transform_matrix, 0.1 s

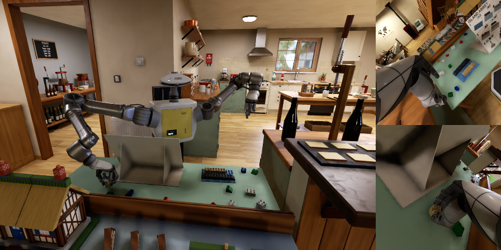R 320 -464 38, 0 0 -100, 16 99 0, 24, tips 15 30 134, 26 70 135, 7 70 135, -11 45 62. L 382 360 342, 0 0 -100, -71 71 0, 34, tips 13 -16 134, 16 -85 135, 7 -47 80, -11 -44 71. Base. Camera 1289 -419 637, -88 37 -30, 39 92 0
right matrix: -0.987 0.164 0.003 0.320 0.164 0.987 -0.002 -0.464 -0.003 -0.002 -1.000 0.038; gripper: 0.024; thumb: 0.015 0.030 0.134; index: 0.026 0.070 0.135; middle: 0.007 0.070 0.135; ring: -0.011 0.045 0.062
left matrix: -0.705 -0.709 -0.002 0.382 -0.709 0.705 -0.001 0.360 0.002 0.001 -1.000 0.342; gripper: 0.034; thumb: 0.013 -0.016 0.134; index: 0.016 -0.085 0.135; middle: 0.007 -0.047 0.080; ring: -0.011 -0.044 0.071
base: 0.000 0.000 0.000

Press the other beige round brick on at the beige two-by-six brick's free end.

right matrix: -0.992 0.127 0.002 0.339 0.127 0.992 -0.001 -0.431 -0.002 -0.001 -1.000 0.066; gripper: 0.009; thumb: 0.015 0.048 0.129; index: 0.024 0.060 0.132; middle: 0.007 0.060 0.132; ring: -0.011 0.045 0.061
left matrix: -0.705 -0.709 -0.002 0.382 -0.709 0.705 -0.001 0.361 0.002 0.001 -1.000 0.342; index: 0.016 -0.086 0.135; ring: -0.011 -0.044 0.070
